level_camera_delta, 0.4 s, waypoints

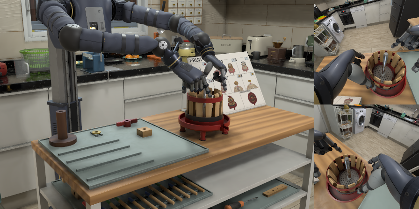R 151 316 1308, 23 91 34, 83 0 -56, 65, tips 13 -8 124, 13 101 125, 7 44 67, -10 41 58, -22 40 53. L 227 317 1421, -23 91 -34, -83 0 56, 68, tips 13 9 124, 13 -103 124, 6 -43 67, -10 -41 58, -22 -41 54. Base. Camera 499, 0 27 96, 100 0 0

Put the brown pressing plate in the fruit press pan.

R457466470495487500506t502495499i502504499m500499506r500500505l501499507 L511463513498500501502t502502499i501498500m500500507r500501508l500501504
